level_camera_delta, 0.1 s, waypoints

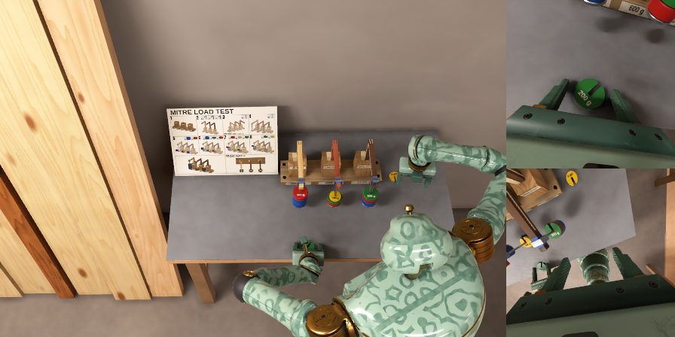R 458 1647 846, 4 100 -5, 98 -5 -17, 78. L 115 1943 740, 3 70 71, 100 0 -5, 78. Base. Camera 1961, -4 87 49, 100 5 0

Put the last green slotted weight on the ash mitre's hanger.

R500500500500500500500 L500500500500500500445 B500500500
